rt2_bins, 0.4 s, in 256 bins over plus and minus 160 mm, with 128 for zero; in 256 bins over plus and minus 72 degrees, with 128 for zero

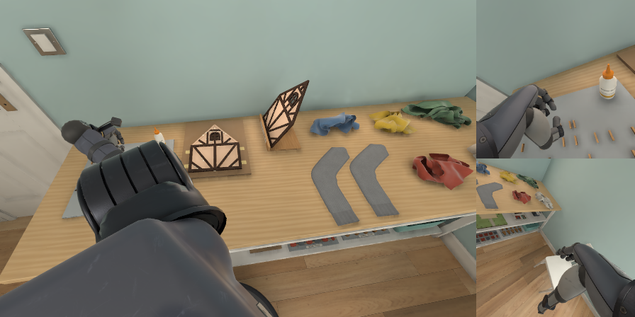R 324 -487 409, 0 0 -100, 100 0 0, 96, tips 15 -12 123, 21 106 124, 4 106 125, -13 107 122, -28 104 102. L 26 778 77, 19 -3 -98, -22 -98 -2, 5, tips 17 -33 106, 18 -62 108, 7 -43 74, -10 -41 66, -21 -39 59. Base. Head 55 50. Camera 94 63 653, 37 52 -77, 82 -58 0

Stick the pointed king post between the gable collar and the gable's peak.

0 128 128 128 128 128 128 0 128 128 128 128 128 128 128 128 128 128 128 128 128 128 128 109 136 91 131 127 106 243 128 128 128 128 128 128 128 128 128 128 128 128 128 128 128 128 128 128 128 128
